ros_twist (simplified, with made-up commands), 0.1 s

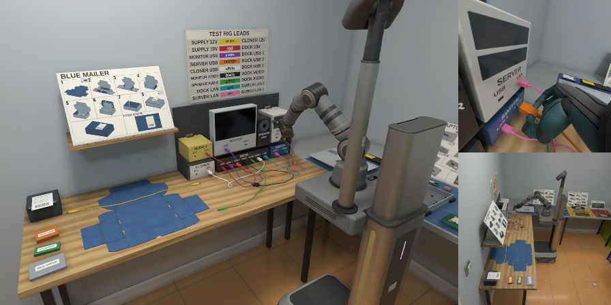R 591 -97 127, 57 1 -82, 2 -100 0, 5, tips 16 26 91, 15 50 92, 5 38 53. Base. Camera -639 969 753, 80 -45 -40, -50 -87 -1

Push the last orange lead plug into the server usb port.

twist: {linear: {x: 0.057, y: -0.005, z: -0.001}, angular: {x: 0.00, y: 0.00, z: 0.00}}
gripper: {position: 0.000}
thumb: {thumb_x: 0.000, thumb_y: 0.000, thumb_z: 0.000}
index: {index_x: 0.000, index_y: 0.000, index_z: 0.000}
middle: {middle_x: 0.000, middle_y: 0.000, middle_z: 0.000}
cmd_vel: {linear: {x: 0.000, y: 0.000}, angular: {z: 0.00}}
